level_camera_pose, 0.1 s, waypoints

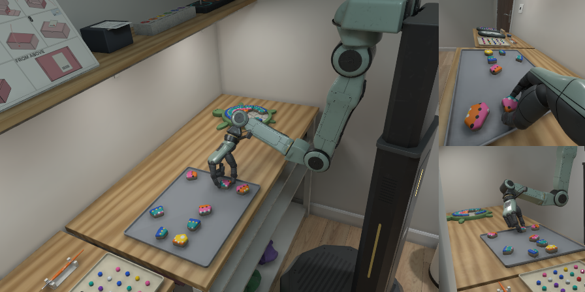R -54 868 1094, 13 91 -39, -94 -2 -35, 25, tips 19 25 149, 20 84 150, 8 53 85, -13 49 76. Base. Camera 893, -5 53 84, 100 9 0
R486717523513591461406498465025t500500500i500500500m500500500r500500500 B500500500

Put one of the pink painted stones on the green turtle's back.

R486711524512591461406498465010t501515497i502485497m500500495r500500497 B501500500
